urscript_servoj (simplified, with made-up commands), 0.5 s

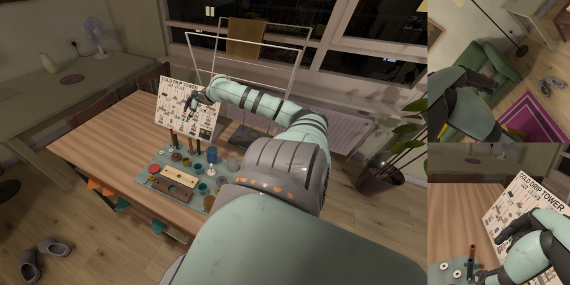R joints -21 67 24 105 80 -58 71, 390 -542 268, 37 40 -84, 73 -68 0, 27, tips 13 11 105, 13 66 105, 5 37 63. L joints 81 86 -47 106 118 -103 73, 461 318 527, 0 0 -100, -100 0 0, 81, tips 13 10 103, 18 -89 104, 3 -90 105. Torso joints 424. Base. Head -63 46. Camera 30 -73 698, 31 -62 -72, -89 -46 0
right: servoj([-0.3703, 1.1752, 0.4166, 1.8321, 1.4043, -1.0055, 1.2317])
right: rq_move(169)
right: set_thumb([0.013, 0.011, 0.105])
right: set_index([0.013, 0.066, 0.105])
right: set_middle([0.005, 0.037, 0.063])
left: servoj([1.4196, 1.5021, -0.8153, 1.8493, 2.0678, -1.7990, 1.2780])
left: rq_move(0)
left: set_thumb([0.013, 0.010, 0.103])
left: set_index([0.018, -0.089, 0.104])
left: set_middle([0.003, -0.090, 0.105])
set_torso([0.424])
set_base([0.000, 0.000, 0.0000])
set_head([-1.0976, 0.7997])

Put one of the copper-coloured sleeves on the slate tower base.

right: servoj([-0.2940, 0.9714, 0.2512, 1.7072, 1.1831, -0.8569, 1.1147])
right: rq_move(246)
right: set_thumb([0.014, 0.032, 0.100])
right: set_index([0.015, 0.045, 0.101])
right: set_middle([0.005, 0.037, 0.061])
left: servoj([1.4180, 1.5027, -0.8153, 1.8506, 2.0666, -1.7973, 1.2779])
set_base([0.000, 0.000, 0.0003])
set_head([-1.0959, 0.7994])
